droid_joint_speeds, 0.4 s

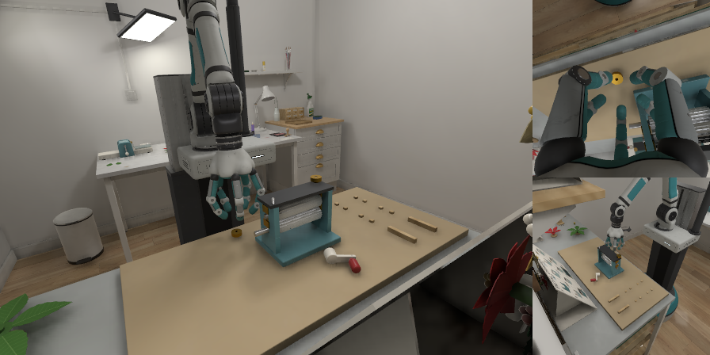R joints 12 7 130 1 38 -33, 459 -85 88, 8 -1 -100, 94 34 8, 53, tips 0 -34 147, 32 -10 147, 20 28 147, -20 28 147, -33 -10 147. Torso joints 657. Base. Camera 1000 -302 373, -82 46 -34, 50 86 -6

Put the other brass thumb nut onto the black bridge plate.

[0.04, 0.24, -0.15, 0.00, 0.09, -0.31, 0.67, 0.000, 0.000, 0.000, 0.000, 0.000, 0.000, 0.000, 0.000, 0.000, 0.000, 0.000, 0.000, 0.000, 0.000, 0.000, 0.000, 0.000, 0.000, 0.000]
